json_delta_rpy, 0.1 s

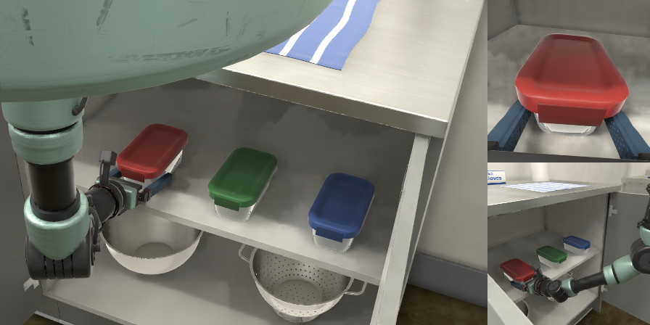R 514 148 542, 96 0 -27, 0 -100 0, 77. Camera -431 -406 1376, 76 28 -59, 38 -93 5

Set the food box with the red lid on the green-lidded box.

{"arm": {"position": {"x": -0.4, "y": -0.3, "z": 6.5}, "grip": 0.84}}
